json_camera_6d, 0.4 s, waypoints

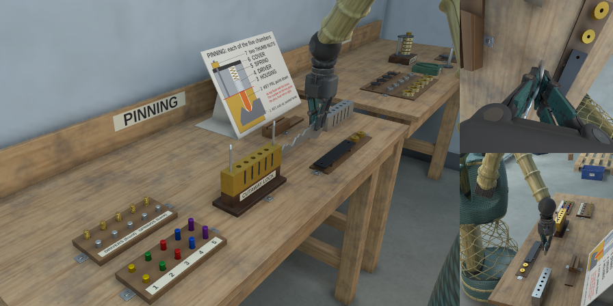R 264 -92 1206, 1 88 47, 77 29 -57, 5. Camera 564, -1 -89 -46
{"arm": {"position": [0.264, -0.092, 1.206], "rotation": [0.642, -0.363, 0.676, 0.767, 0.293, -0.571], "gripper": 0.005}}

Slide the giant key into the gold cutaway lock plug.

{"arm": {"position": [0.258, -0.090, 1.199], "rotation": [0.641, -0.361, 0.677, 0.767, 0.293, -0.571], "gripper": 0.000}}
